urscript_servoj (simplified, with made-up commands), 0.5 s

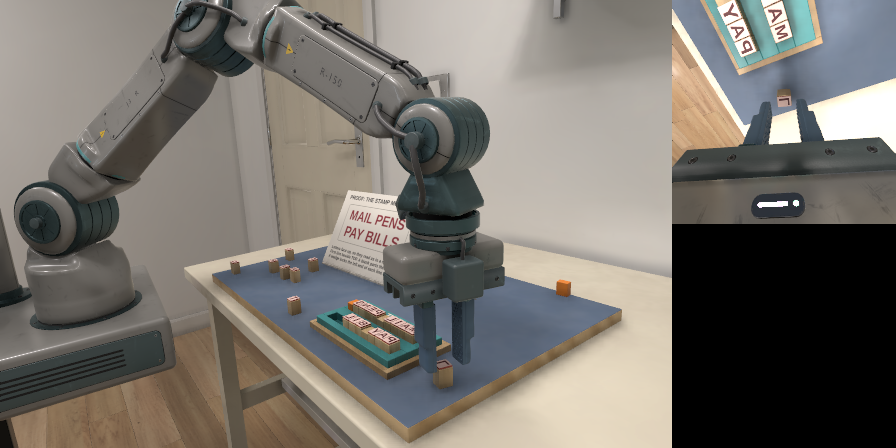R joints 38 46 -29 82 25 59 28, 395 -492 58, 1 1 -100, 98 -19 0, 29. Torso joints 421. Base. Camera 109 -812 299, 46 86 -22, 87 -48 -7
servoj([0.6594, 0.8010, -0.5137, 1.4232, 0.4333, 1.0333, 0.4928])
rq_move(188)
set_torso([0.421])
set_base([0.000, 0.000, 0.0000])

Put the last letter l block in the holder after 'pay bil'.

servoj([0.6579, 0.8144, -0.5078, 1.4410, 0.4428, 0.9962, 0.4907])
rq_move(255)
set_base([0.000, 0.000, -0.0001])
